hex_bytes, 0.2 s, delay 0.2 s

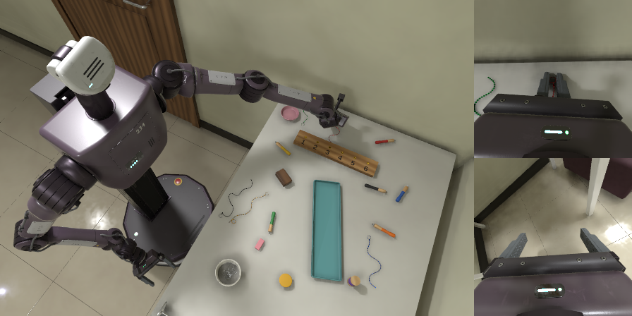R -358 1420 178, 56 73 -38, -76 28 -58, 110. L 428 1159 826, 43 68 59, 81 0 -58, 14. Base. Camera 1954, -2 89 46, 100 2 0

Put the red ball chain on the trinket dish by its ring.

80080080080080080000085E80D7A2800800800E24800800800
